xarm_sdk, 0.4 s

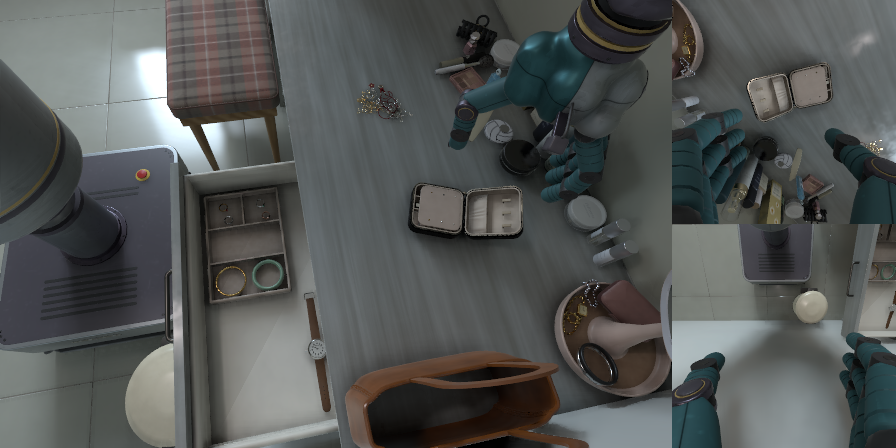R 550 56 1093, 0 0 -100, 0 100 0, 202, tips 0 -119 232, 37 116 235, 0 116 235, -37 116 235. L 266 1007 913, 1 2 -100, -56 -83 -3, 140, tips 0 86 232, 37 -82 235, 0 -82 235, -37 -82 235. Camera 551 634 1434, -37 11 -92, 18 98 5
right.set_servo_cartesian([549.7, 55.7, 1092.5, -180.0, 0.0, -180.0])
right.set_gripper_position(850)
right.move_thumb(0.0, -119.0, 232.1)
right.move_index(36.8, 116.3, 234.7)
right.move_middle(0.0, 116.3, 234.7)
right.move_ring(-36.8, 116.3, 234.7)
left.set_servo_cartesian([266.4, 1006.5, 912.6, -178.5, 0.4, -34.2])
left.set_gripper_position(588)
left.move_thumb(0.0, 86.2, 232.2)
left.move_index(36.8, -81.7, 234.7)
left.move_middle(0.0, -81.7, 234.7)
left.move_ring(-36.8, -81.7, 234.7)

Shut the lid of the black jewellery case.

right.set_servo_cartesian([549.7, 55.5, 1092.6, -179.9, -0.1, -180.0])
left.set_servo_cartesian([272.2, 1033.4, 888.3, -176.5, 1.1, -37.4])
left.set_gripper_position(586)
left.move_thumb(0.0, 85.2, 232.3)
left.move_index(36.9, -81.9, 234.7)
left.move_middle(0.0, -81.9, 234.7)
left.move_ring(-36.9, -81.9, 234.7)
